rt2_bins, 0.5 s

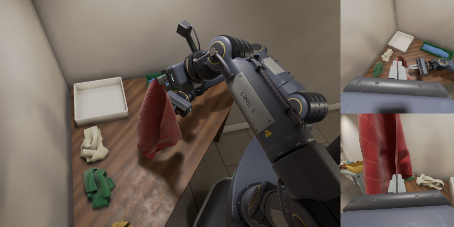R 499 60 176, 17 98 -3, 99 -17 0, 2. L 458 116 441, 70 -9 -71, -29 -94 -17, 2. Base. Camera 223 521 889, 28 -55 -78, -86 -50 4

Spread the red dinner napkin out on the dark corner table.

0 109 95 161 76 133 135 247 115 135 115 115 128 72 247 128 128 128
